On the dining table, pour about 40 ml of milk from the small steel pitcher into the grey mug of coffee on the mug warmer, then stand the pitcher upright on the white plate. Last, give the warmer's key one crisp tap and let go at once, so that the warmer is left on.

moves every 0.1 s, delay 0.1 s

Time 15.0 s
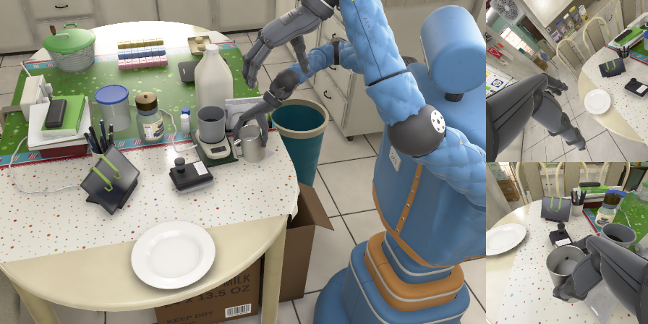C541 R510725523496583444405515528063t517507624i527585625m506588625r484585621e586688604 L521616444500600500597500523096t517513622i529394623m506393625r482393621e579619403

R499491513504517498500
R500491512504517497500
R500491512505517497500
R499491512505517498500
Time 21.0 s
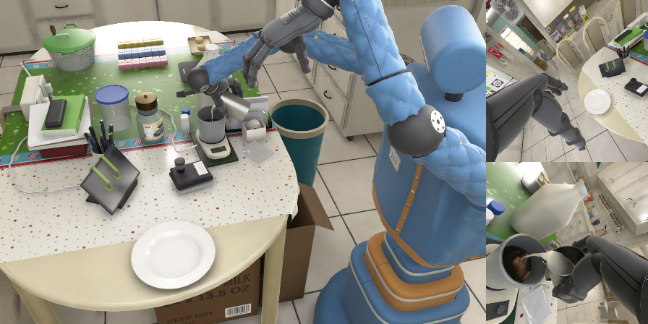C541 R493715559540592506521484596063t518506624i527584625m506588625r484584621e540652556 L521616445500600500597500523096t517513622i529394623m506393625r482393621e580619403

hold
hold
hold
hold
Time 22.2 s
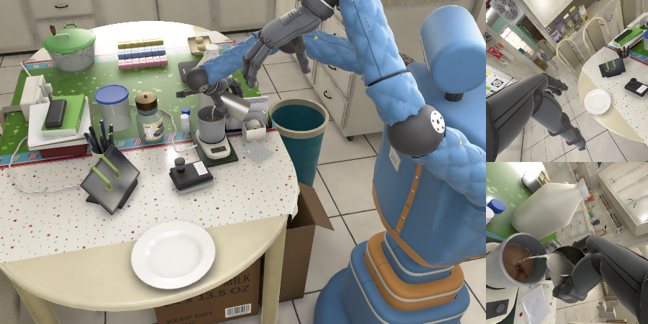C541 R493715559541591506521485597063t518506624i527584625m506588625r484584621e540652555 L521616444500600500597500523096t517513622i529394623m506393625r482393621e579619403

hold
hold
hold
hold
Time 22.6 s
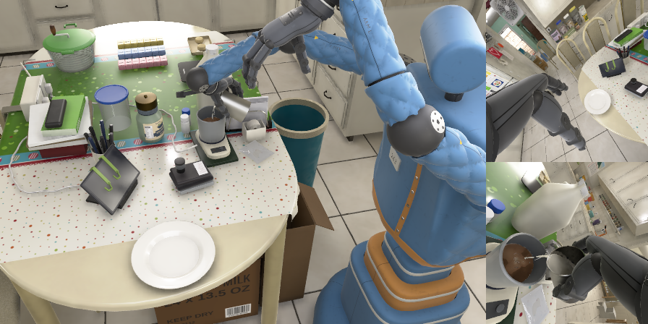C541 R493715559541591506521485597063t518506624i527584625m506588625r484584621e540652555 L521616444500600500597500523096t517513622i529394623m506393625r482393621e579619403

hold
hold
hold
hold
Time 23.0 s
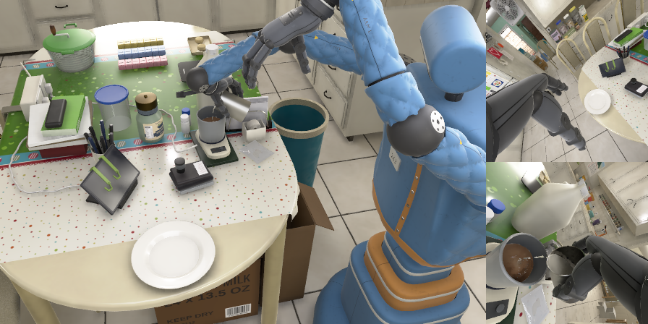C541 R493715559541591506521485597063t518506624i527584625m506588625r484584621e540652555 L521616444500600500597500523096t517513622i529394623m506393625r482393621e579619403

hold
hold
hold
hold
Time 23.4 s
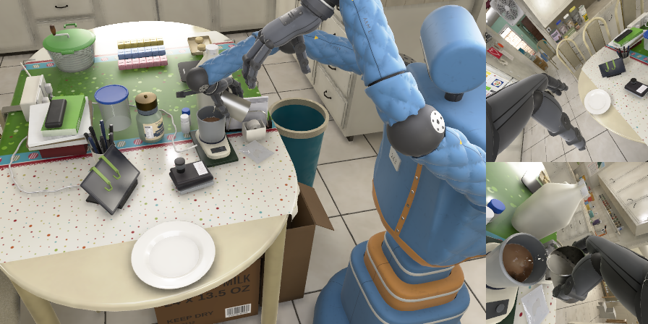C541 R493715559541591506521485597063t518506624i527584625m506588625r484584621e540652555 L521616444500600500597500523096t517513622i529394623m506393625r482393621e579619403

hold
hold
hold
hold
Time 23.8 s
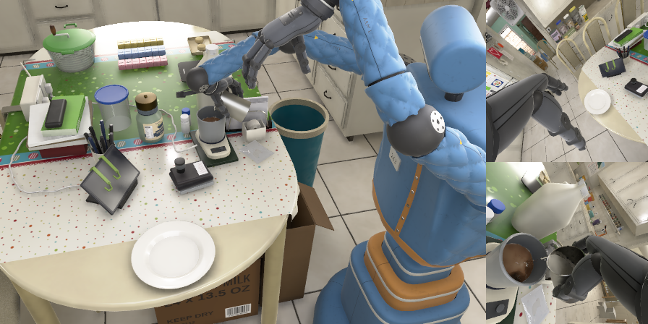C541 R493715559541591506521485597063t518506624i527584625m506588625r484584621e540652555 L521616444500600500597500523096t517513622i529394623m506393625r482393621e579619403

hold
hold
hold
R503497499501499503500
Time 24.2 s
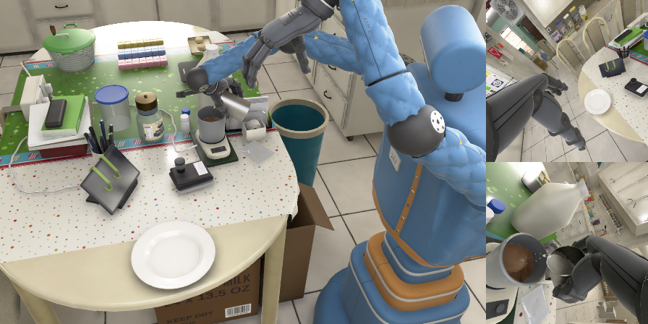C541 R493715559541591506521485597063t518506624i527584625m506588625r484584621e540652555 L521616444500600500597500523096t517513622i529394623m506393625r482393621e579619403

R504497499502499506500
R504496499502500509500
R504496499501500510500
R503496499501500508500
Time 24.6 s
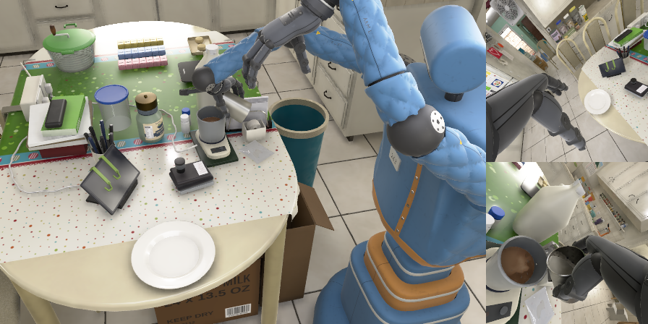C541 R493715559533594508521485596063t518506624i527584625m506588625r484584621e542649559 L521616444500600500597500523096t517513622i529394623m506393625r482393621e579619403

R503497499501500507500
hold
hold
Rt503538493
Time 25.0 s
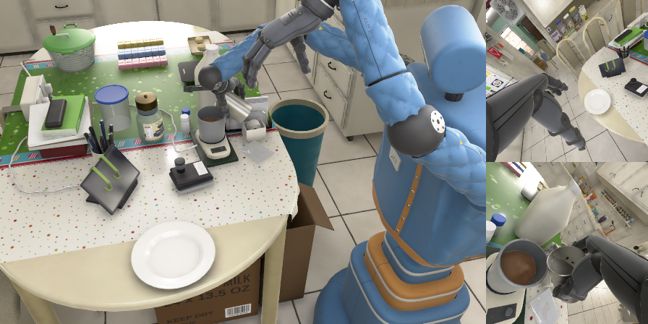C541 R493715559523597509523486596063t517506624i527584625m506588625r484584621e544647563 L521616444500600500597500523096t517513622i529394623m506393625r482393621e579619403

hold
hold
hold
hold
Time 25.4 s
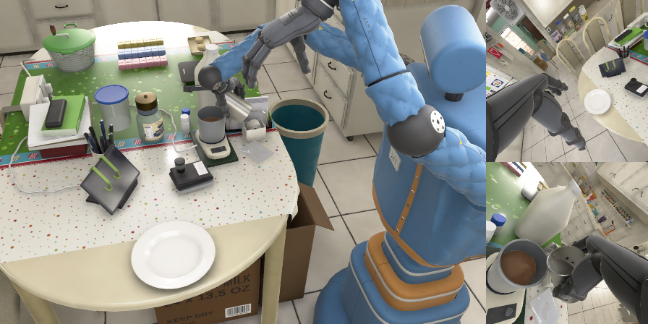C541 R493715559523597509523486596063t518506624i527584625m506588625r484584621e544647563 L521616444500600500597500523096t517513622i529394623m506393625r482393621e579619402

hold
hold
hold
hold
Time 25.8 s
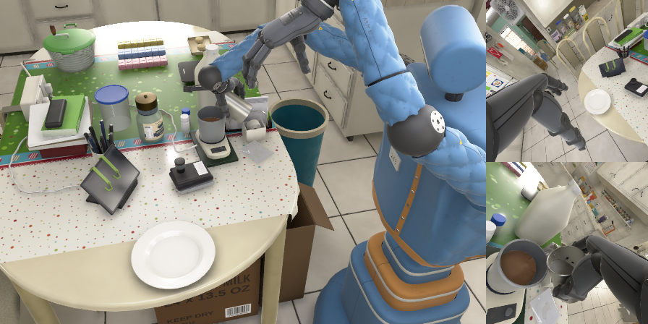C541 R493715559523597509523486596063t518506624i527584625m506588625r484584621e544647563 L521616444500600500597500523096t517513622i529394623m506393625r482393621e579619403

R505494499501500504500
R510490498501500508500
R515487497502500512500e513487516
R517485494502499516500e516485518
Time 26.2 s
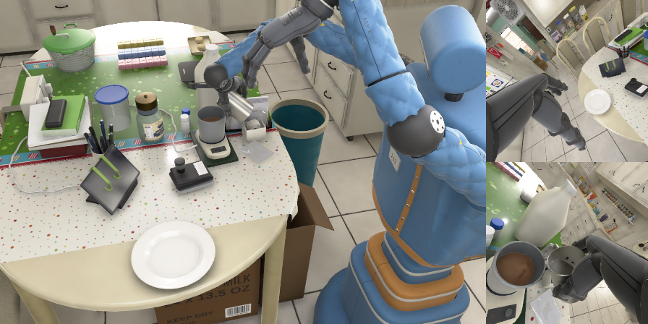C541 R495713559515598510524487596063t518506624i527584625m506588625r484584621e546645566 L521616445500600500597500523096t517513622i529394623m506393625r482393621e579619403

R508486485501496517500e511488510
R494491475500493515500e502492497
R479496467498491511500e490498482
R468501464497490507500e484502473
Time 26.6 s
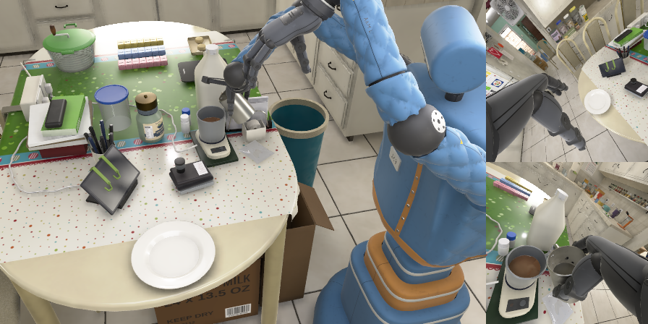C541 R496709553492599511520491598063t518506624i527584625m506588625r484584621e551640571 L521616445500600500597500523096t517513622i529394623m506393625r482393621e580619403

R464503463497490505500e481505467
R464503462497489505500e482508467
R466503461497488506500e483517473
R468503459497488506500
